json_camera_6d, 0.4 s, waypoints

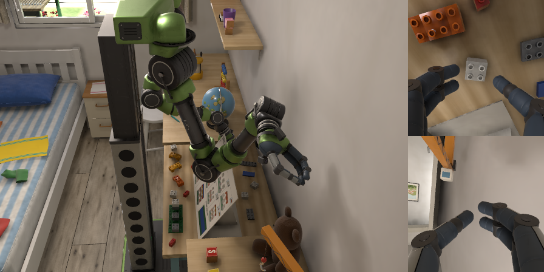R 239 105 905, 48 74 -47, 80 -16 57, 6, tips 0 -12 146, 12 11 147, -12 11 147. L 114 108 1937, -2 79 61, 88 30 -36, 44, tips 0 31 146, 12 -29 146, -12 -30 146. Base. Camera 1305, 2 -80 -61
{"right": {"position": [0.239, 0.105, 0.905], "rotation": [-0.352, 0.651, 0.672, 0.803, -0.159, 0.574], "gripper": 0.006, "thumb": [0.000, -0.012, 0.146], "index": [0.012, 0.011, 0.147], "middle": [-0.012, 0.011, 0.147]}, "left": {"position": [0.114, 0.108, 1.937], "rotation": [0.466, -0.530, 0.709, 0.884, 0.298, -0.359], "gripper": 0.044, "thumb": [0.000, 0.031, 0.146], "index": [0.012, -0.029, 0.146], "middle": [-0.012, -0.030, 0.146]}, "base": [0.000, 0.000, 0.000]}

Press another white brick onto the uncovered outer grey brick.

{"right": {"position": [0.239, 0.105, 0.905], "rotation": [-0.352, 0.651, 0.672, 0.803, -0.159, 0.574], "gripper": 0.006, "thumb": [0.000, -0.012, 0.146], "index": [0.012, 0.011, 0.147], "middle": [-0.012, 0.011, 0.147]}, "left": {"position": [0.113, 0.128, 1.954], "rotation": [0.485, -0.526, 0.699, 0.874, 0.308, -0.375], "gripper": 0.028, "thumb": [0.000, 0.024, 0.144], "index": [0.012, -0.024, 0.145], "middle": [-0.012, -0.024, 0.145]}, "base": [0.000, 0.000, 0.000]}
